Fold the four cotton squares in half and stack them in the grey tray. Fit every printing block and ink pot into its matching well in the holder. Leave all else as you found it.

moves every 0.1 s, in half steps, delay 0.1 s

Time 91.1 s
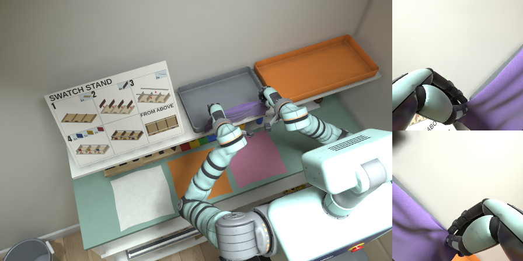C558 R550739431483587547471450582000t513534603i518546604m504546604e619763399 L506739416483587547530550419000t512465603i517455605m504455603e485768342

R507490488504500501500 L505490487502500501500
R510484478506500502500 L508484479506500502500
R513482473506500502500 L509482471507500503500e500502494
R511494476 L507494475e499504491
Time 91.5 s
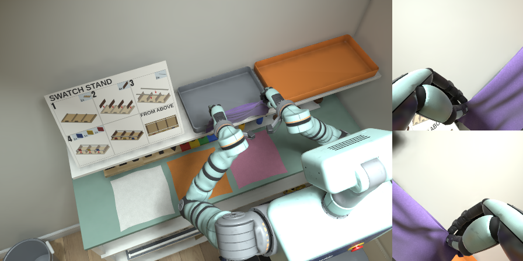C558 R551737429482585549471447580000t513534603i518546604m504546604e618763398 L507737413482585549529552420000t512465603i517455605m504455604e486769342

R506510485498500499500 L504510484498500499500e500508489
R502526494495500496500 L502526494494500498500e498508484
R501536503493500497500 L499536502493500497500e493508478
R500540504493500497500 L499538504491500496500e492506477
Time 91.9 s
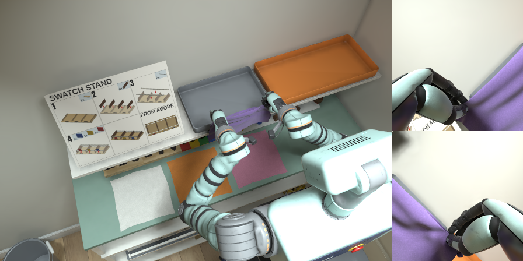C558 R552741426483586548470449581000t513534603i518546604m504546604e619766396 L507741410483586548529551419000t512465603i517455605m504455604e485771339

R501538503493500497500 L501536503491500496500e492506482
R502526501493500497500 L500528500m500501500
R501514498 L501514498496500499500
R499504497 L501504496
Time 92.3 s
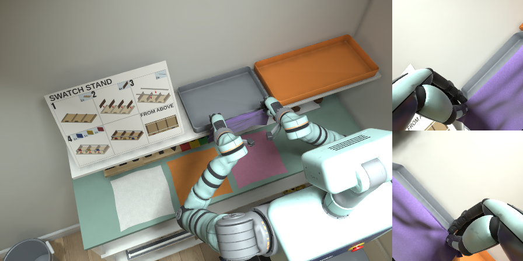C558 R552749427485589543470454584000t513534603i518546604m504546604e623767395 L507749411485589543530546417000t512465603i517455605m504455604e483772335

hold
hold
hold
hold
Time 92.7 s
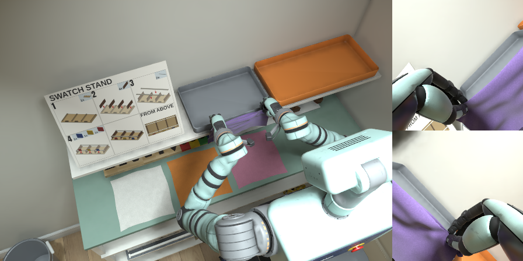C558 R552749427485589543470454584000t513534603i518546604m504546604e623767395 L507749411485589543531545416000t512465603i517455605m504455604e484772335

hold
hold
hold
hold
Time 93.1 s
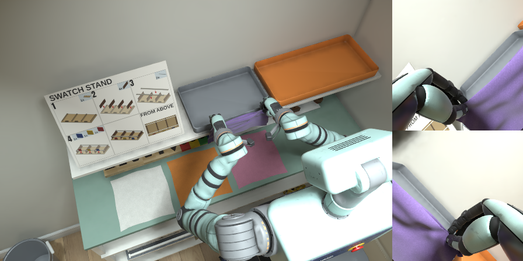C558 R552749427485589543470454584000t513534603i518546604m504546604e623767395 L507749411485589542531545416000t512465603i517455605m504455604e484772335

hold
hold
hold
hold
